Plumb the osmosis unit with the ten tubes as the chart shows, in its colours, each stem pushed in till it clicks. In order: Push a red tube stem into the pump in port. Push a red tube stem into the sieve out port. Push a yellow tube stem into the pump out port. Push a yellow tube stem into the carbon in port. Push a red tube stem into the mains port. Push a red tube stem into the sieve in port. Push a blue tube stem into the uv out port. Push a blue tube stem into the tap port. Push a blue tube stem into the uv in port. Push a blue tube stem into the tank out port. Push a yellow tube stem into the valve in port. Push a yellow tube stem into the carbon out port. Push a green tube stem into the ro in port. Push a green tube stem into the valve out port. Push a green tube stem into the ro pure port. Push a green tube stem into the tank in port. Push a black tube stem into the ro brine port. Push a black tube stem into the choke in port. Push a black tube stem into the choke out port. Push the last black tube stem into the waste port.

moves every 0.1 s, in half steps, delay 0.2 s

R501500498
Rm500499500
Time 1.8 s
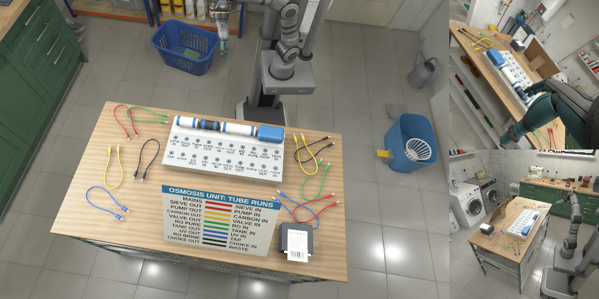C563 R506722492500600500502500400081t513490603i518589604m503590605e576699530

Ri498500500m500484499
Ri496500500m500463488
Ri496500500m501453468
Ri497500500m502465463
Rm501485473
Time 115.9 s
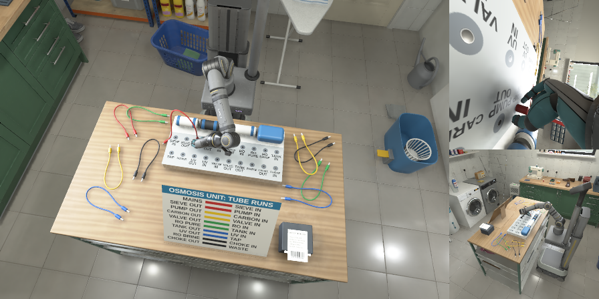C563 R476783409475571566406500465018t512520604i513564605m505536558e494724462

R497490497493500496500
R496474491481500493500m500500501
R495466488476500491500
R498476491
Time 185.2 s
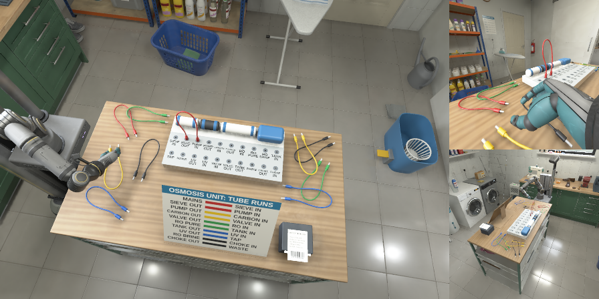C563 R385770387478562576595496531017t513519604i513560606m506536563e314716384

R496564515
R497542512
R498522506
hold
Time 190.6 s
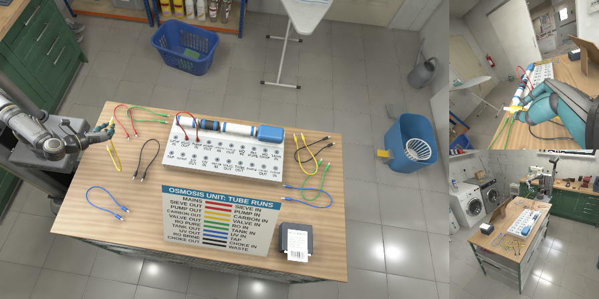C563 R396727398524541588595510470002t512528605i513548606m506538553e296704409

R545380480503558497500
R543380473501560496500
R540382468498562493500
R536382460496564493500
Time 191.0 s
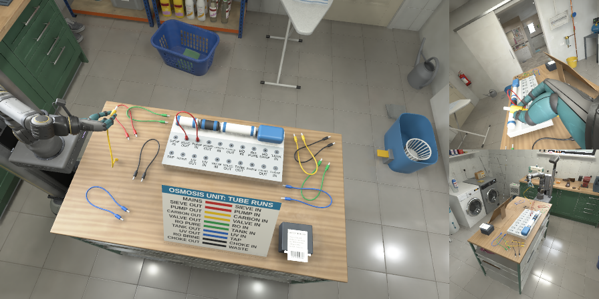C563 R405705394552538577580511440002t513528605i513548606m506538553e294704413

R532384455494566490500
R517382461493566488500
R497382480494566486500
R472388511494566486500
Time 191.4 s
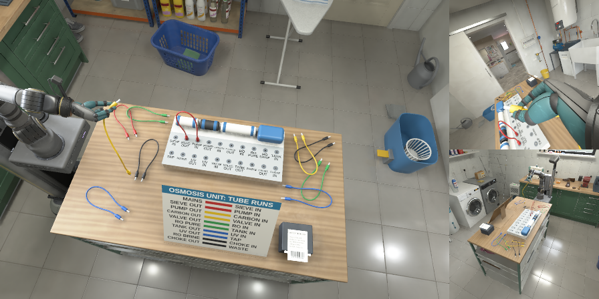C563 R412685387578537551552507415002t513528605i513548606m506538553e297704411

R449400540494568486500
R440418556494566486500
R441436560496558486500
R452456551497548489500
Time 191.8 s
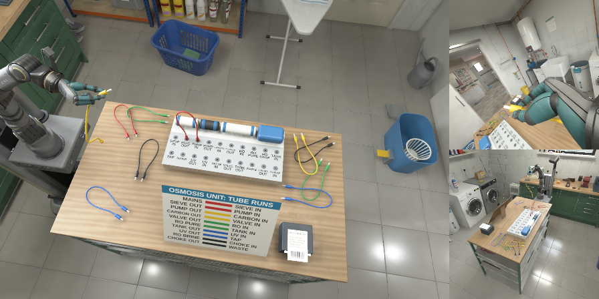C563 R407666389594532516516501401002t514528605i513548606m506538553e299705413

R462472537498536491500
R476484524500526494500
R488494511
hold
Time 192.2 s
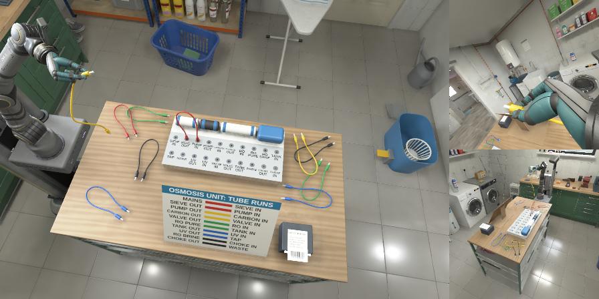C563 R398658397596525489489500401002t514528605i513548606m506538553e304705414

Rt503523491i504478490
R501500498t502516495i502485495
Rt502514496i502487496
hold
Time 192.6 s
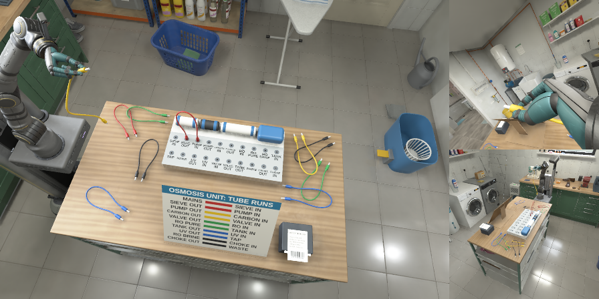C563 R397657398596524485485500401002t515528605i513548606m506538553e305706414

Rt501513496
Ri503486495 B498505500
B494514500
B489527499
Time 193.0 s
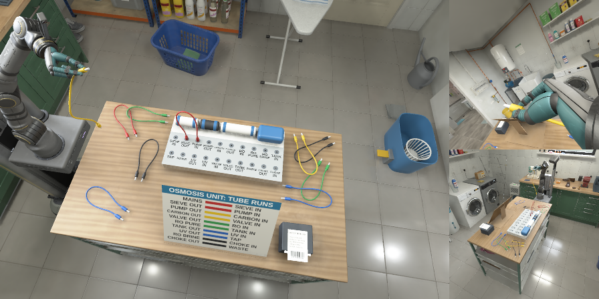C563 R397657398596524485485500401003t515528605i513549607m506538553e305706415

B484538499
B479548499
B476555499
B474561499
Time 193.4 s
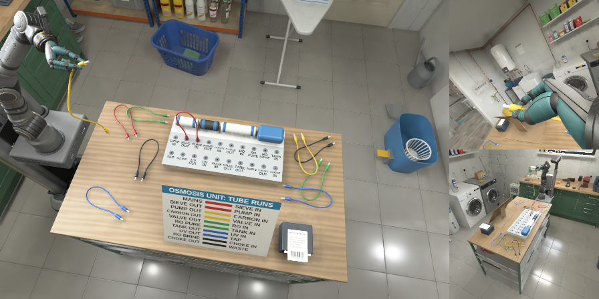C563 R395657409596524485484500401003t515528605i515549607m506538553e301706429

B473565499
B472566499
B472564499
B474559499
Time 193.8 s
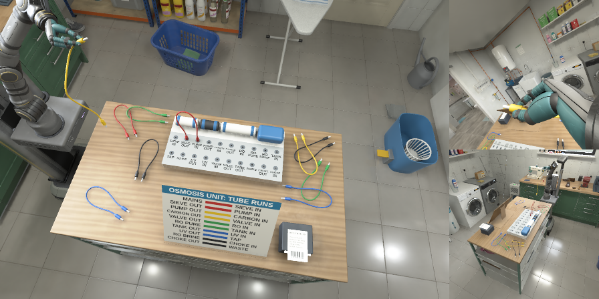C563 R388657435596524485484500401003t514528605i515549607m506538553e294706455

B477553499
B481545499
B486535499
B491523499
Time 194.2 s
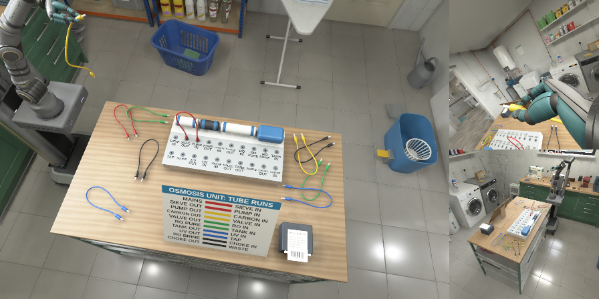C563 R381657459596524484484500401003t514528605i515549607m506538553e288706478

B495511499
B498505497
B500505492
Rt503513496i501485495 B501510484
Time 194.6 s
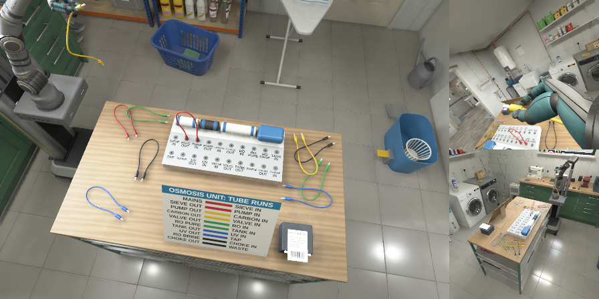C563 R379657467596524484483500401003t514528605i515549607m506538553e287706484

B501515476
B501521469
B501525462
B501530455
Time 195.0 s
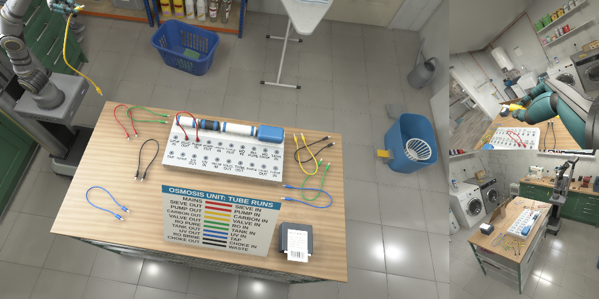C563 R379657465595524479479500402003t515528605i516549607m506538553e288706488

B501534449
B502538443
B502541437
B503545431
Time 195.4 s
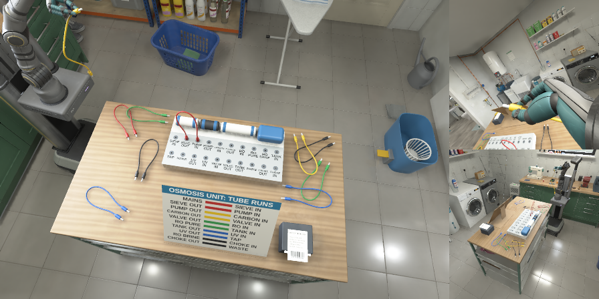C563 R378657462591524468467500406003t516528605i516549607m506538553e291706496

B503549426
B504552422
B504554418
B504556415
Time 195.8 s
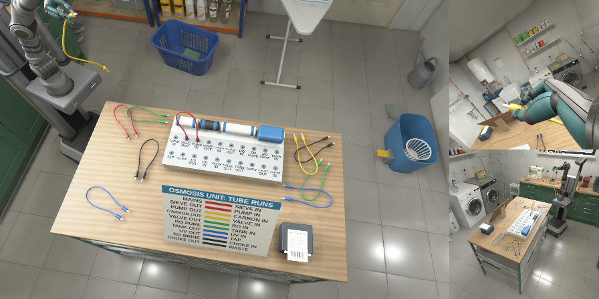C563 R376657456584524451449500414003t516528605i516549607m506538553e297706508

B505558412
B505559410
B505560408
B505561407
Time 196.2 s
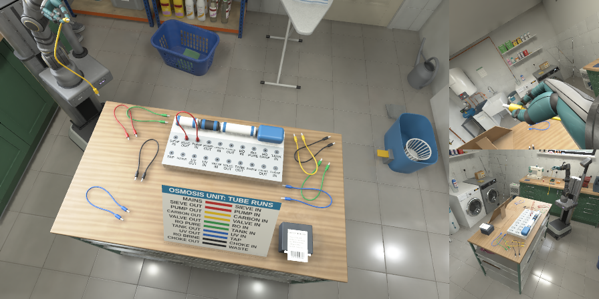C563 R371657451570524432430500428003t516528605i516549607m506538553e307706519

B505562407
B505561407
B505560408
B505559410
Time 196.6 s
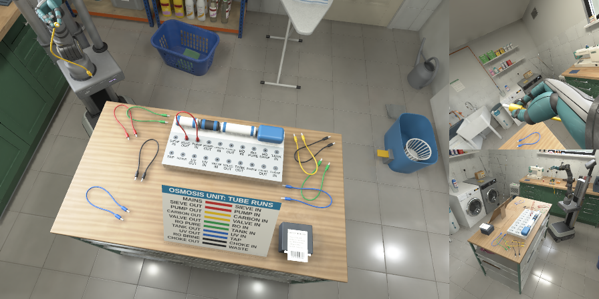C563 R366657446550524417414500448003t516528605i516549607m506538553e321706529

B505558412
B505557414
B504555417
B503552422
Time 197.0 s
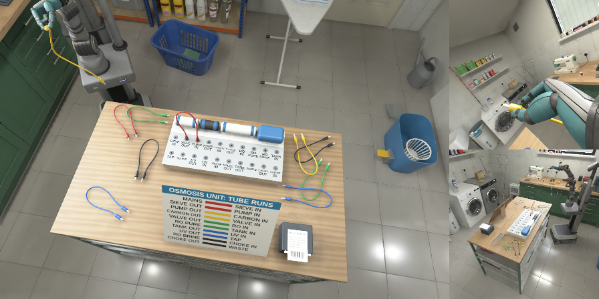C563 R359657443528524407404500471003t516528605i516549607m506538553e336706534

B503548426
B503545431
B503542436
B502539441
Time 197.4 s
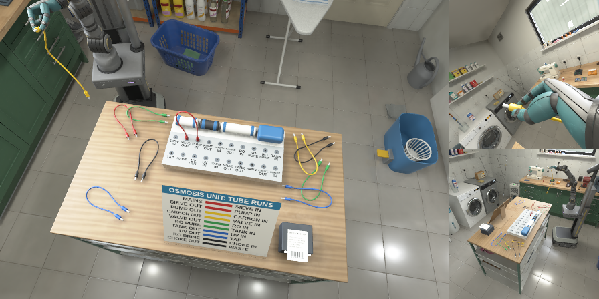C563 R353657442508524403400500492003t516528605i516549607m506538553e349706536

B502535447
B501530454
B501526461
B501521468
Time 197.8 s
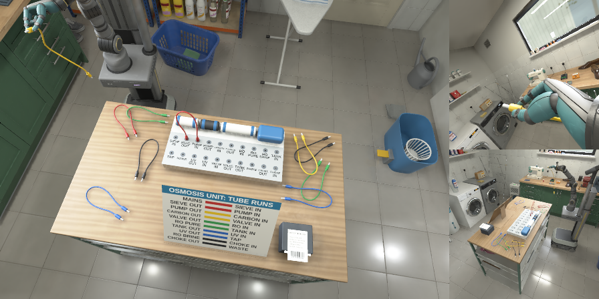C563 R349657441492524403400500508003t516528605i516549607m506538553e359706535

B501517475
B500511483
B500507490
hold
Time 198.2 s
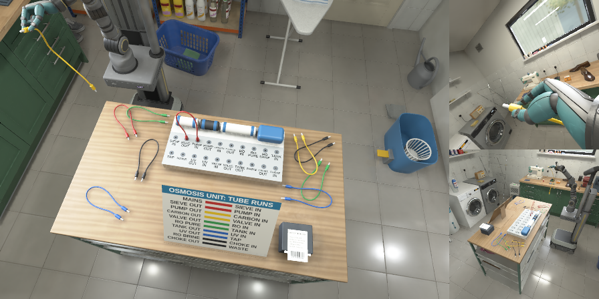C563 R346657441484524404401500516003t516528605i516549607m506538553e364706534

hold
hold
hold
hold
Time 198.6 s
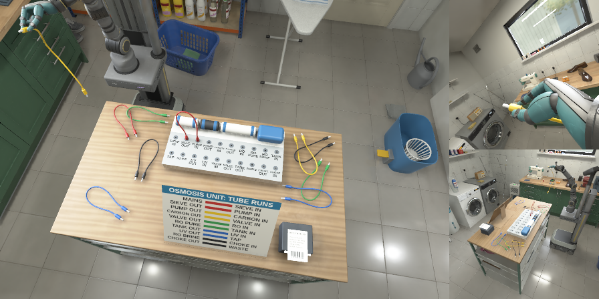C563 R346657442483524404402500518003t516528605i516549607m506538553e364706534

hold
B500502500
B501507500
B501514500
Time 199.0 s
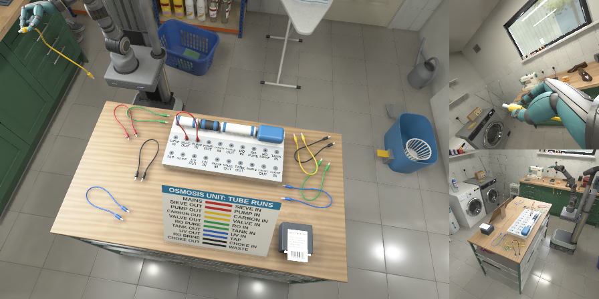C563 R346657442483524404402500518003t516528605i516549607m506538553e365706534

B502520500
B502526500
B503531500
B503537500
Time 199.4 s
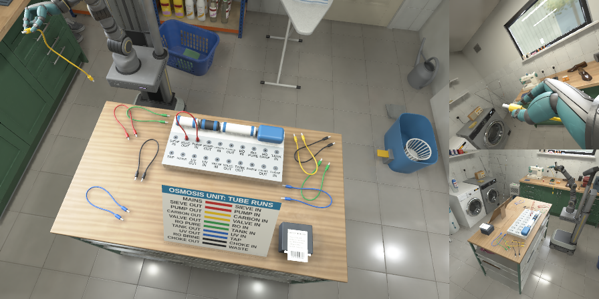C563 R351657440483524404402500518003t516528605i516549607m506538553e371706532

B503542500
B504547500
B504552500
B505557500
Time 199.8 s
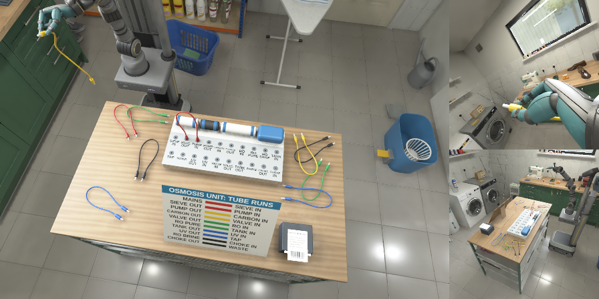C563 R366657436483524404402500518003t516528605i516549607m506538553e387706528

B505562500
B506565500
B505569500
B506572501
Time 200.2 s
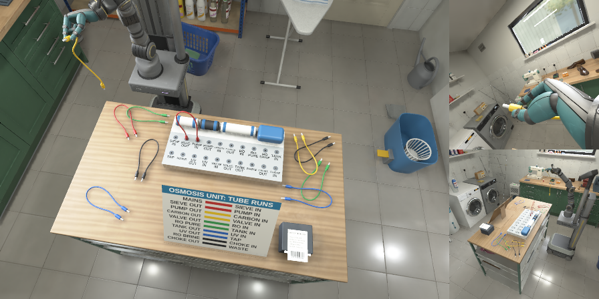C563 R388657430483524404402500518003t516528605i516549607m506538553e410706522

B506575501
B507576500
B506578500
B506580500
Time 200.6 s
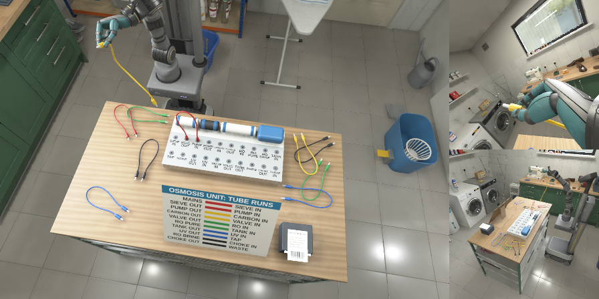C563 R416657423483524404402500517003t516528605i516549607m506538553e439706514

B506581500
B507581500
B507581501
B507581501
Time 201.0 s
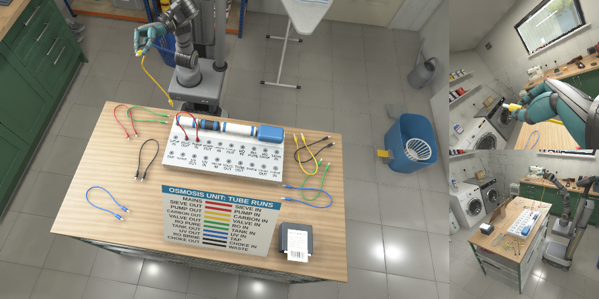C563 R447657415483524404402500517003t516528605i516549607m506538553e470706506

B507580500
B507578500
B506576500
B506574500
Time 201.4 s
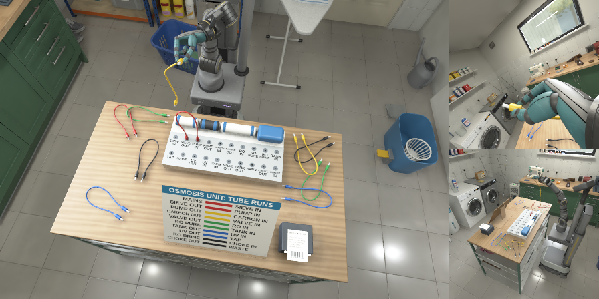C563 R478657407483524404402500517003t516528605i516549607m506538553e500706498

B506571500
B506568500
B505565500
B505561500
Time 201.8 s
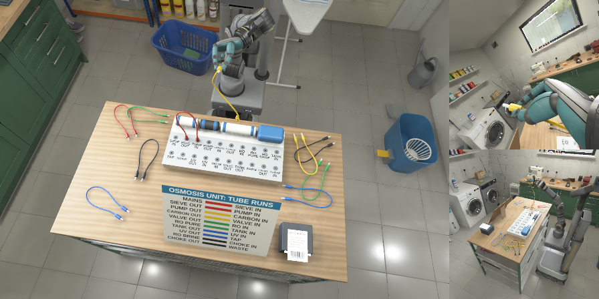C563 R507657400483524404402500517003t516528605i516549607m506538553e528706491

B504556501
B504551501
B504546500
B504542500
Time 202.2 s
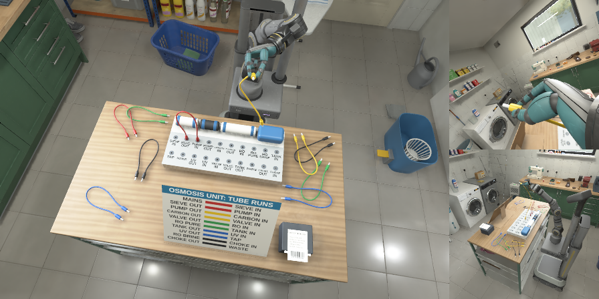C563 R530657394483524404401500517003t516528605i516549607m506538553e550706485

B503536500
B502531500
B502524500
B502519500
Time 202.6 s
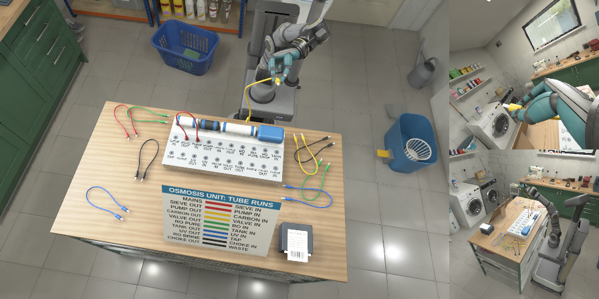C563 R546657390483524404401500517003t516528605i516549607m506538553e565706482

B501512500
B500506500
hold
hold
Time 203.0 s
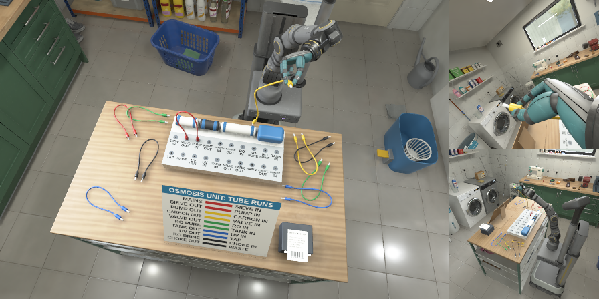C563 R552657388483524404401500517003t516528605i516549607m506538553e570706480

hold
hold
hold
hold
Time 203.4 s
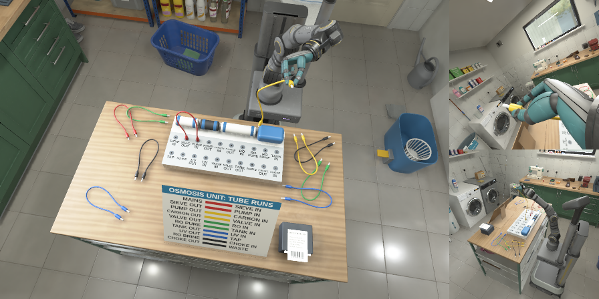C563 R552657388483524404401500517003t516528605i516549607m506538553e570706480

hold
hold
hold
hold
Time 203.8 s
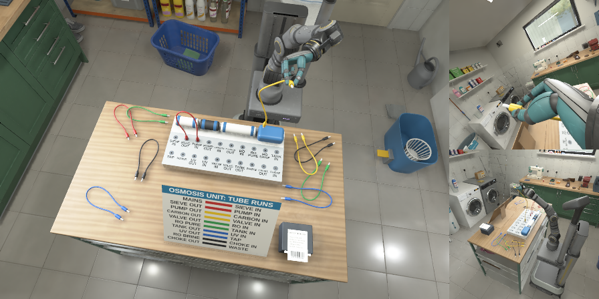C563 R552657388483524404401500517003t516528605i516549607m506538553e570706480

hold
hold
hold
hold
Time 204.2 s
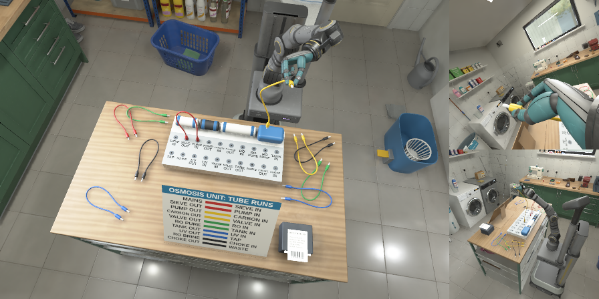C563 R552657388483524404401500517003t516528605i516549607m506538553e570706480

hold
hold
hold
hold
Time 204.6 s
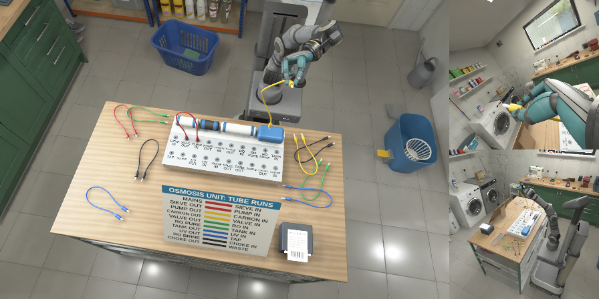C563 R552657388483524404401500517003t516528605i516549607m506538553e570706480

hold
hold
hold
hold
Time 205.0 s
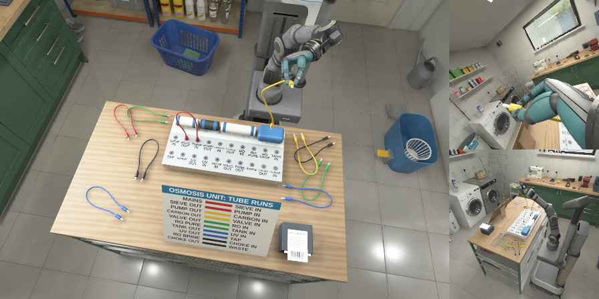C563 R552657388483524404401500517003t516528605i516549607m506538553e570706480

hold
hold
hold
hold
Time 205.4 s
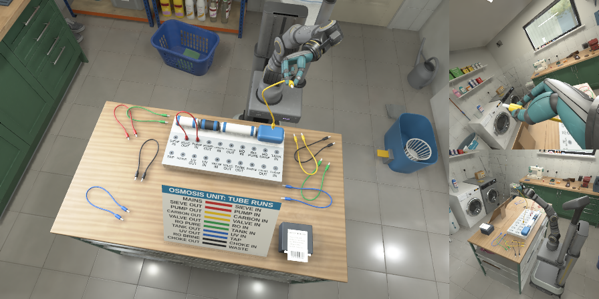C563 R552657388483524404401500517003t516528605i516549607m506538553e570706480

hold
hold
hold
hold
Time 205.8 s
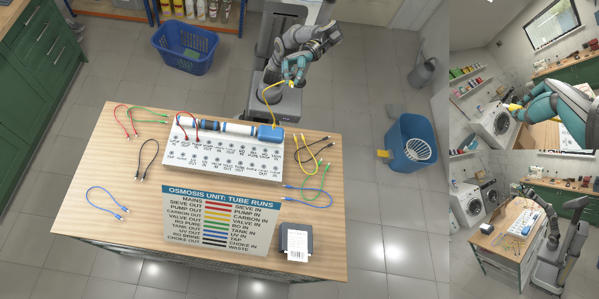C563 R552657388483524404401500517003t516528605i516549607m506538553e570706480

hold
hold
hold
hold
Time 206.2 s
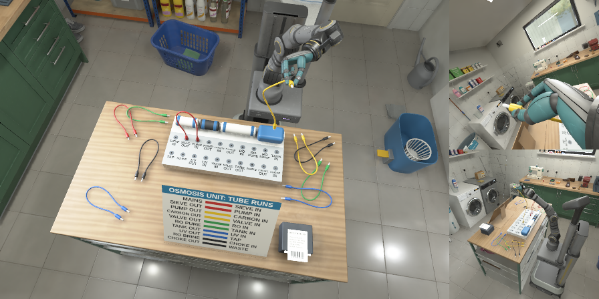C563 R552657388483524404401500517003t516528605i516549607m506538553e570706480

hold
hold
hold
Ri500484494
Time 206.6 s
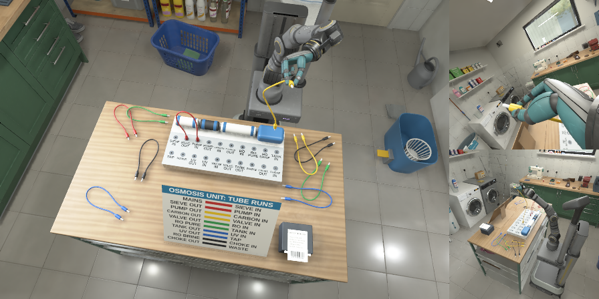C563 R552657388483524404401500517003t516528605i516549607m506538553e570706480

hold
hold
hold
hold
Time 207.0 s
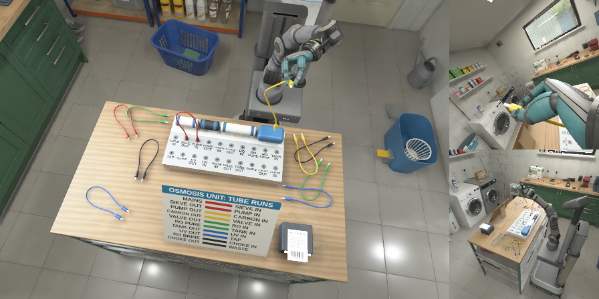C563 R552657388483524404401500517003t517528605i513548607m506538553e570706480

hold
hold
Rt499513496i502486495
hold
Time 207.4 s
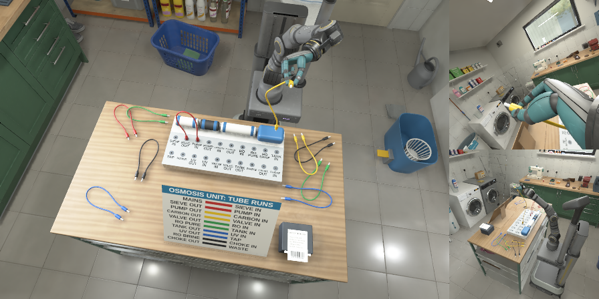C563 R552657388483524404401500517003t517528605i513548607m506538553e570706480

hold
hold
hold
hold
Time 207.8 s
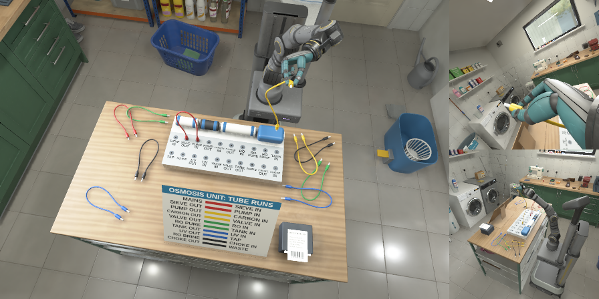C563 R552657388483524404401500517003t516528605i513548607m506538553e570706480

hold
hold
R476504495500504500500
R453510491501512502500t499513496i503485494
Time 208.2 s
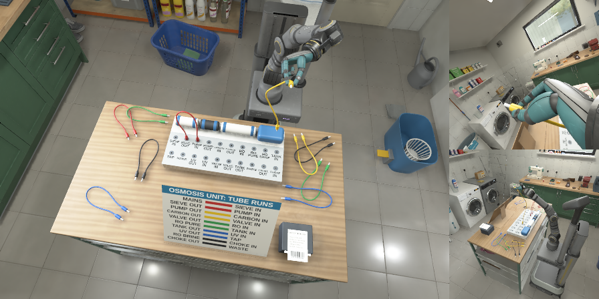C563 R552657388483524404401500517003t516528605i513548607m506538553e570706480

R419516485503524505500
R400522480504536507500
R384528477502546509500
R380534476502552509500t500515495i502484494
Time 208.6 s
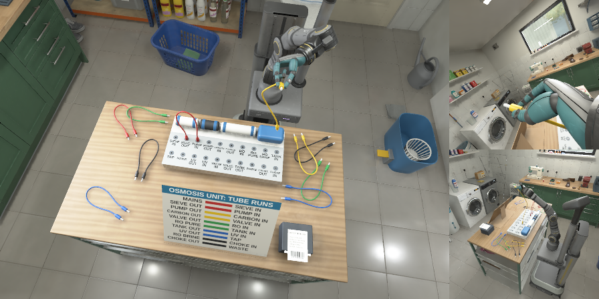C563 R540659386472525407404497529003t515527605i514548606m506538553e568707477

R383542481500554508500t500517494i502482493
R389554487498556506500t501519493i502480492
R401572503496556505500t502521492i502478490
R414586517494554500500t503524490i501476488
